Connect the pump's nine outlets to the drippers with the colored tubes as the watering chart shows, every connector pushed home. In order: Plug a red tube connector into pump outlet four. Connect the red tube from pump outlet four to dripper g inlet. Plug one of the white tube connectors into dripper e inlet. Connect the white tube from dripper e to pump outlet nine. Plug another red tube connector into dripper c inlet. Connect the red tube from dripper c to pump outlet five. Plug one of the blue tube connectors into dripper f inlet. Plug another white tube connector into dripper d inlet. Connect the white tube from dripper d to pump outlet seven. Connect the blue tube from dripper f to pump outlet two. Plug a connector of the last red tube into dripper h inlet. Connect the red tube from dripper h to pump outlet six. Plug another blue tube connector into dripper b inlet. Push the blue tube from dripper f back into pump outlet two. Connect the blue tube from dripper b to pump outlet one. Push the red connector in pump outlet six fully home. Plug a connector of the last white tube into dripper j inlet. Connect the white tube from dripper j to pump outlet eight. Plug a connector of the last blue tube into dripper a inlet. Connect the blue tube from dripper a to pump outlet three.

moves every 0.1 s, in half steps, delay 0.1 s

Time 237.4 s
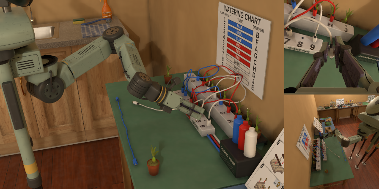C526 R541643511585553509527472408013e464593591

R512502480518518471500
R511502478520514471500
R509502477520512469500
R510502480520512469500
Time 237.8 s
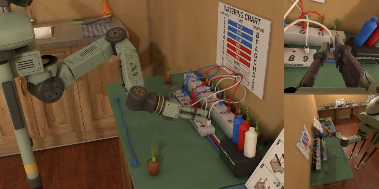C526 R544644507595532504510482402013e467594588

R513504484522510470500
R521504486522508470500e523506468
R545506491517504477500e522510470
R572508496511502486500e520516473
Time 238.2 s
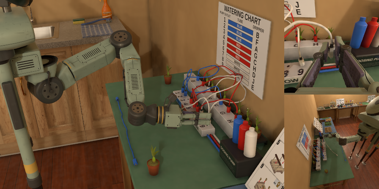C526 R548644503599510500501497400013e471596582

R592510500e517518477
R598508499e514516480
R592506500e514516480
R581506502e515518478
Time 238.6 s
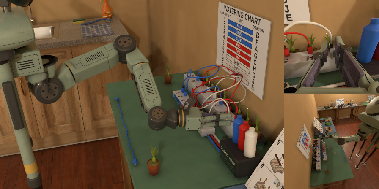C526 R568646503600506501501500400013e476599577

R565506501e512514482
R551504500e509512486
R528502502e506506489
R510500502500500500500
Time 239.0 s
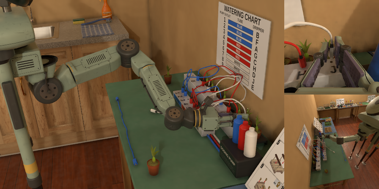C526 R581647503600506500500500400013e478603573

hold
hold
hold
R500508500
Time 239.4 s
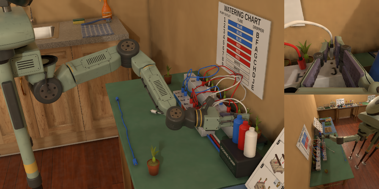C526 R581647503600506500500500400013e479603572

R500516500
R500520500
R500518500
R500518500
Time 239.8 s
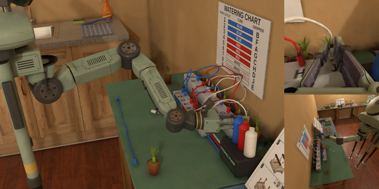C526 R581650503600506500500500400013e479605572

R500522502
R500528500
R500532500
R502530500
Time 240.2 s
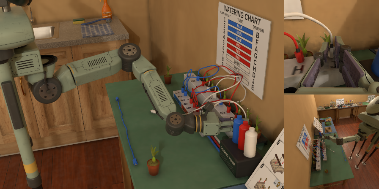C526 R581653503600504500500500400013e480607572

hold
hold
R502508500
R502496500
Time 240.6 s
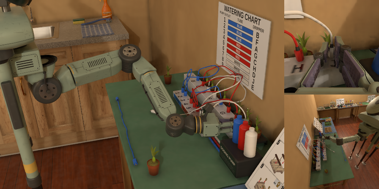C526 R581653503600503500500500400013e480608572

R502494500
hold
R500494500
hold
R500494500500500500514
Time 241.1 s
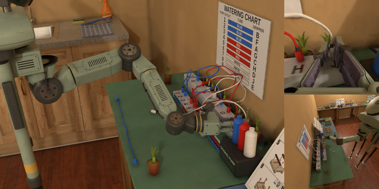C526 R581653503600506500500500400013e479607572

R500498500500500498511
hold
R500508500
R496504501
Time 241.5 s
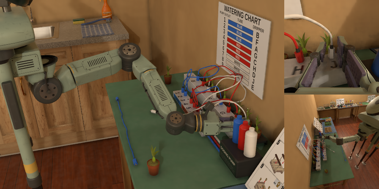C526 R581652503600506500500500400024e479607572

R480494500
R461486500e492480511
R441488500e489478516
R422492501e485480523
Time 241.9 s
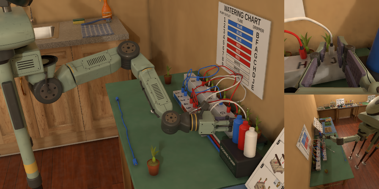C526 R575651503600506500500500400024e478605574

R410494502e485482523
R400494502e485484523
R406494499498504500500e482484527
R425494499496510499500
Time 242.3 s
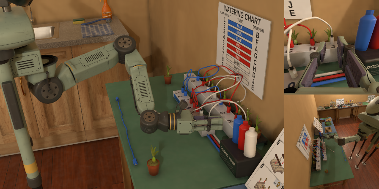C526 R558649503600506500500500400024e475601579

R449492498493520496500
R474486497489530494500
R481484494487536493500
R481482494485536495500
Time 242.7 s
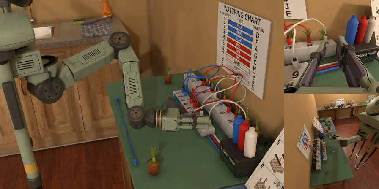C526 R545647503598502482482494402024e469598587

R477478493484534497500e455490550
R475472495486534499500
R468464496485536501500
R466458495485536503500
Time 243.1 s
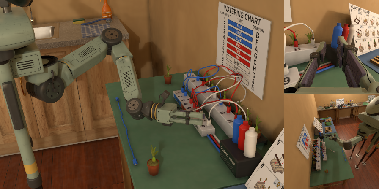C526 R540641501591497458458484411024e459596598

R460452496483536505500
R454446497484534507500e430500553
R447438501485534511500e423498550
R440432504487532516500e414508552
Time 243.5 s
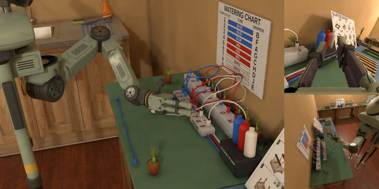C526 R531630500577495437438472427024e445596609

R433428511490530520500
R425422515491530523500
R425424519495526524500
R423426525499524524500
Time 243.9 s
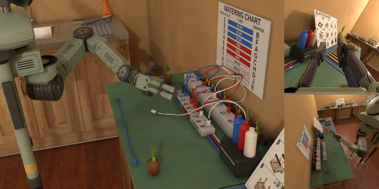C526 R516615502563501422430457443024e425598620

R420430533503522525500
R418434541505522527500
R419440545509522526500
R418444551511520527500
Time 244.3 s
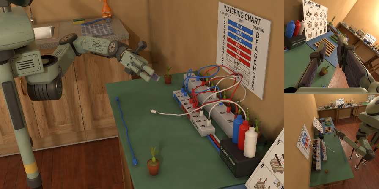C526 R499601510548515414432445452024e408606625

R421454557515520526500
R422462564519522526500
R427472567522522525500
R435482570524520521500
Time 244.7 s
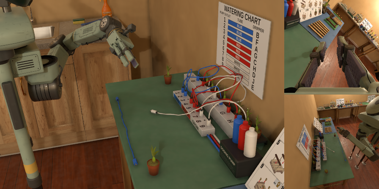C526 R482592523532534412437438453024e396607626

R442494574525520519500
R450504578527520518500
R460516578529522516500e495472495
R470528578532520515500
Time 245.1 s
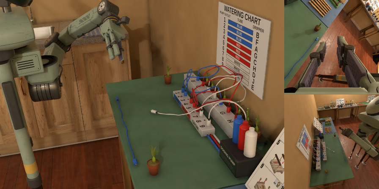C526 R470592539514554417439439450024e391604625

R481538576532518513500
R491548574534518511500
R504558570535518509500
R517568567536516505500
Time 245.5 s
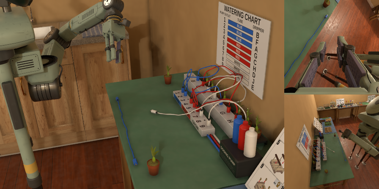C526 R466601555499573432437446444024e391599624

R530576561536514503500
R540582555538512502500e534480495
R548584544538510502500
R556586538539506500500
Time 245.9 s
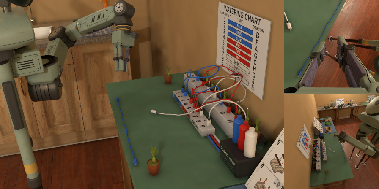C526 R473618568491588453433460438024e397597624

R562584529539504498500
R563582521540502496500
R559572512540498496500
R552562506540496496500
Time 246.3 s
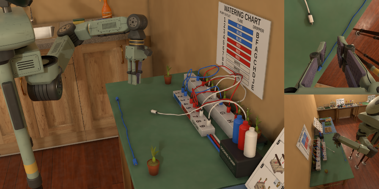C526 R485636574490597480431479431024e408594622

R540548504538494495500
R526536501535494497500
R513518498521496498500
R504506499508498500500
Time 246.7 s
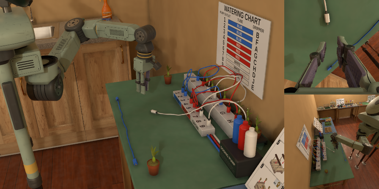C526 R492645575492600503434497425024e419587618

hold
hold
R517524489498496498497
R532550482497494495500
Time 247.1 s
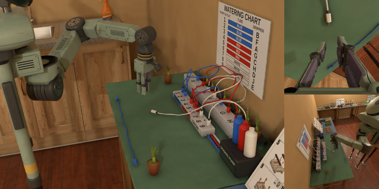C526 R493646574492599507435500424024e420586617

R541562480495492495500
R541564478495490493500
R537558479495492493500
R530552482497494495500
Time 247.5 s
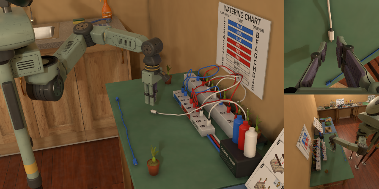C526 R501659570495600504440500420021e427592617

R518542489
R507534495498498498500
R500528500
R498524500
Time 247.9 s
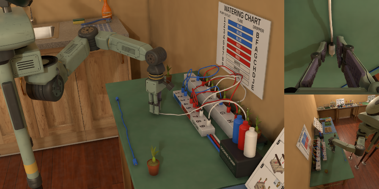C526 R505668568497600502442500419021e432597617

R500514500
hold
R500506502500500500479
hold
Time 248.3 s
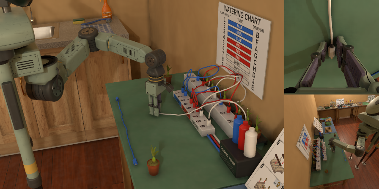C526 R505670568497600501442500419021e432598617

R500506502502500500500
hold
hold
R502504502
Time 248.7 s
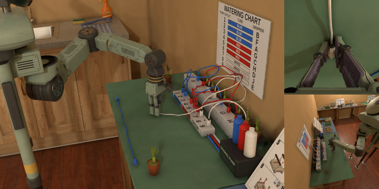C526 R504670568497600501442500419013e432598617

hold
hold
hold
hold
R502494502486506499500
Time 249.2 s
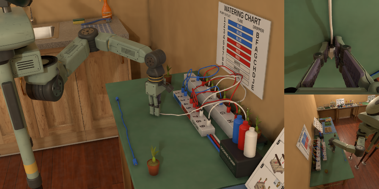C526 R504670568497600501442500419013e432598617

R502482500472510498500
R500472498464512499500
R499468496462512498500
R501466494462510496500
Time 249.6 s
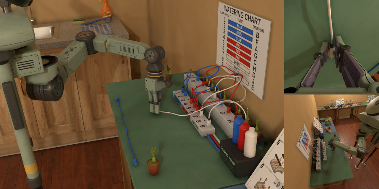C526 R505666568498599485437487424013e427603620

R501464494462510496500
R501462494462510498500
R503460495462508498500
R503456495462506496500
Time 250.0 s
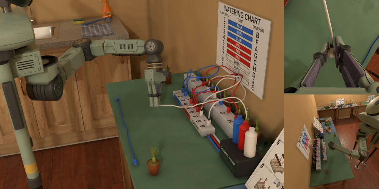C526 R505658567498591458431468435013e422613623

R504454493462506496500
R504448491462504496500
R504444489462502496500
R506438489462500496500
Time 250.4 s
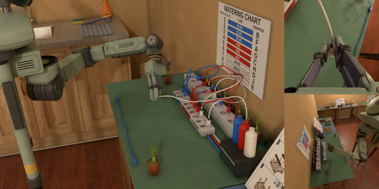C526 R506648565498575434427454449013e420621624

R509434487460498496500
R509428484460494496500
R510426480462492498500
R513418476464488499500
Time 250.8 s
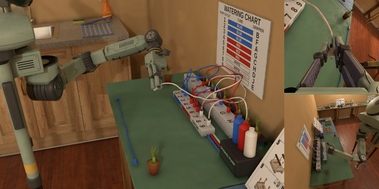C526 R507634562502553415426444463013e420628623

R516414471464484497500
R519414467466480497500
R520416463467476500500e490516500
R523420458470474498500e487510502
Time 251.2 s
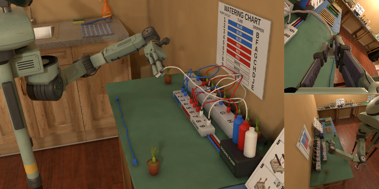C526 R511616557513530405429437470013e420633623

R525428456472472498500e487510502
R528436451472470498500e487510502
R529444447474468497500
R530460445479466494500
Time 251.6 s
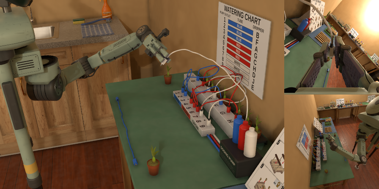C526 R516600547532510406434431471013e418634623

R530478445481466492500
R532500445484464489500
R531520449489464485500
R528540455495464483500
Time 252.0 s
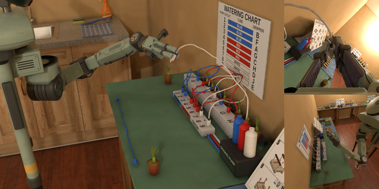C526 R523594536554495416438430464013e416634624

R526558462502464482500
R522570474509466484500
R520576484515468485500
R516578491519468488500
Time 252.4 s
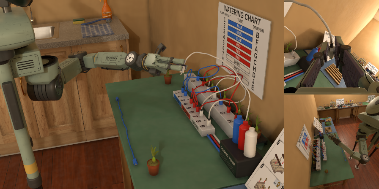C526 R529605528572486432440438449013e414624625

R515576497520468490500
R516572503524468493500
R517568506526468495500
R515560507525468499500
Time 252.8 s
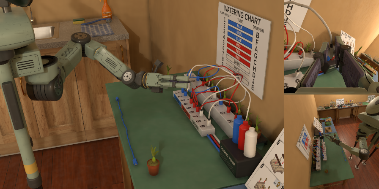C526 R533621527585488449450452428013e421603622

R514556509523468498500
R514554509524468501500
R514552509524468503500e561500472
R514546509522468504500e558524477
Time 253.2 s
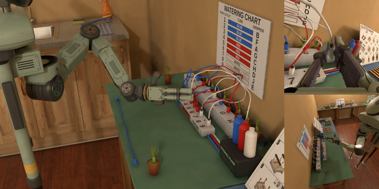C526 R536634529595495469469468411013e434594615

R515546507522468504500e563526472
R515544507522468504500
R515538507521468506500
R517536507521466508500
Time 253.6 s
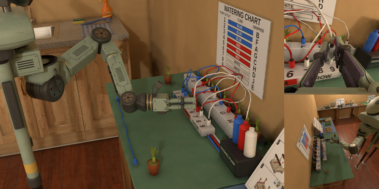C526 R539644531600501491491483402013e447598609

R517534506519468508500
R523530507515472505500
R531528506511476504500
R539522508505486503500
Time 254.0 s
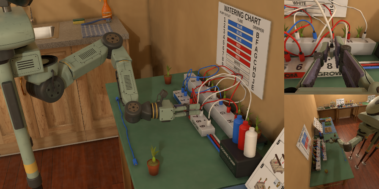C526 R543651533599505515515497401013e460603599

R539518508
R525508505
hold
hold
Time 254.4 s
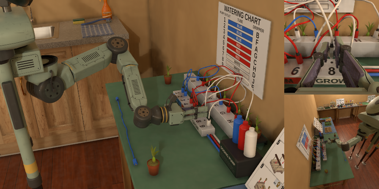C526 R550655535598506521521500402013e464606596

R500500500
hold
hold
hold
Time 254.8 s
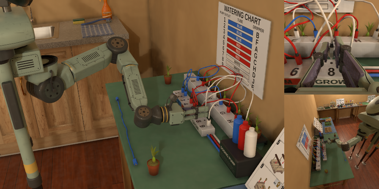C526 R550655535598506521521500402013e464606596

hold
hold
R500508500
R500516500
R500518500
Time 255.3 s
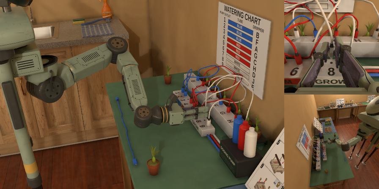C526 R550655535598506521521500402013e464607596

R500516500e505506495
R500518500e505506495
R500522500
R500526500
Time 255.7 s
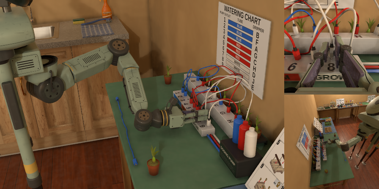C526 R550659535598506521521500402013e465608595

R500530500
R502526500
hold
hold
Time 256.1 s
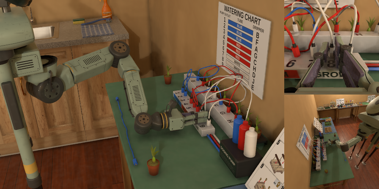C526 R550660535598503521521500402013e466611594

R502508500
R502496500
R502494500
R500494500
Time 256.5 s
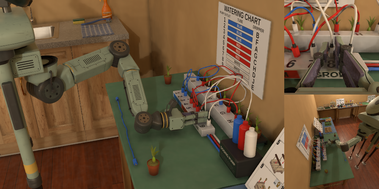C526 R550660535598506521521500402013e465610595

hold
hold
R500498500500500498514
R500500500500500498511
hold
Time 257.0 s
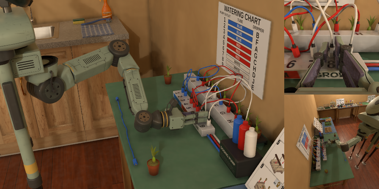C526 R550660535598506521521500402014e465609595

R496502499
R480494496
R463486492
R457484491496508501500
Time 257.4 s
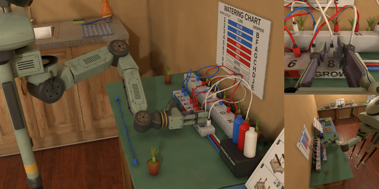C526 R548659534598506521521500402024e465609595

R461486492492516500500e473476523
R471488494488524500500
R483492494484530501500
R489492496483534503500
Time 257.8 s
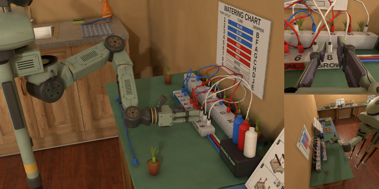C526 R540656532599507510510494401024e459605601

R487490495485536503500
R484486497487538503500
R482482498489538506500
R478478500491538506500
